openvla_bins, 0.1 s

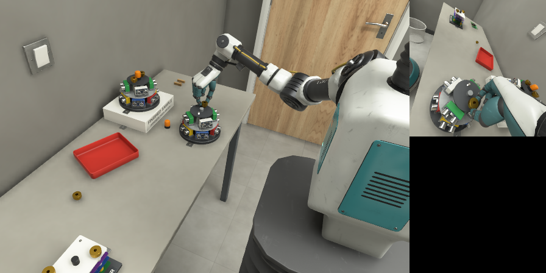R -5 -135 1150, -7 78 63, -83 30 -46, 7, tips 15 31 124, 15 62 125, 6 44 72, -10 40 64, -21 39 57. Base. Camera 737, 7 -78 -63

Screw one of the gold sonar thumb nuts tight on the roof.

129 128 128 126 152 148 0 128 129 128 128 127 127 128 128 127 128 128 127 128 128 127 128 128 128
